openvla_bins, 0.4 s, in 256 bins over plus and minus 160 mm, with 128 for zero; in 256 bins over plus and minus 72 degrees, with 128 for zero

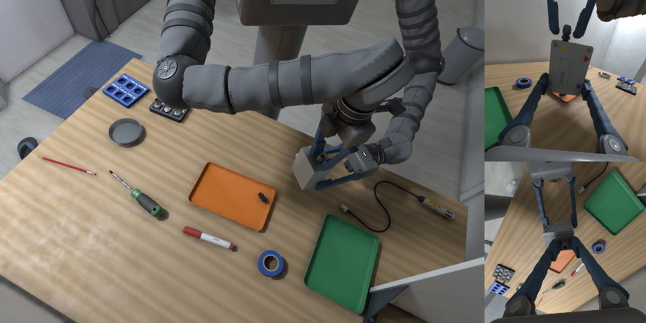R 178 -10 647, -9 49 87, 37 82 -43, 25. L 187 24 748, -94 24 -25, -33 -83 45, 69. Camera 1517, 10 -50 -86

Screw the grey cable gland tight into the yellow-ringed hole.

128 128 128 128 128 128 23 128 128 128 128 128 128 121
